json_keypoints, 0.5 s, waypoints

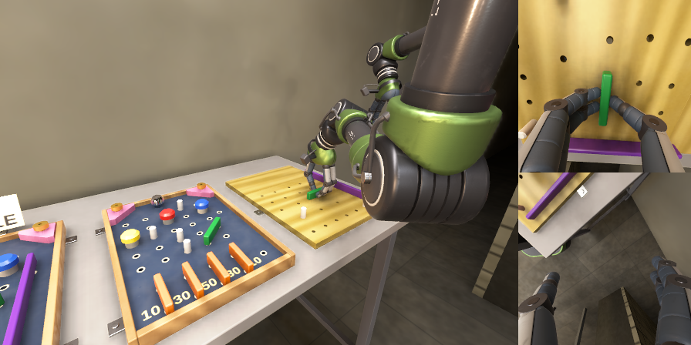R 685 -52 185, 0 0 -100, 100 0 0, 126, tips 0 -75 146, 12 74 147, -12 74 147. L 526 199 22, 0 0 -100, 85 53 0, 10, tips 0 14 146, 12 -13 147, -12 -13 147. Base. Camera -129 412 336, 93 -5 -36, -5 -100 0
{"right": {"points": [685.2, -52.1, 305.2, 611.8, -52.3, 185.4, 757.9, -52.3, 185.0], "thumb": [0.0, -74.8, 145.6], "index": [11.5, 73.6, 146.7], "middle": [-11.5, 73.6, 146.7]}, "left": {"points": [525.3, 199.1, 142.3, 538.3, 207.0, 22.3, 513.0, 191.0, 22.2], "thumb": [0.0, 14.0, 146.2], "index": [11.5, -13.1, 147.0], "middle": [-11.5, -12.8, 147.2]}, "base": [0.0, 0.0, 0.000]}

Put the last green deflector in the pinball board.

{"right": {"points": [685.4, -51.9, 305.1, 611.9, -52.1, 185.4, 758.0, -52.1, 184.9]}, "left": {"points": [524.6, 200.4, 169.8, 533.0, 205.6, 49.8, 516.2, 194.8, 49.8], "thumb": [0.0, -6.8, 134.8], "index": [11.5, 3.3, 138.2], "middle": [-11.5, 4.4, 138.7]}, "base": [0.1, -0.1, 0.000]}
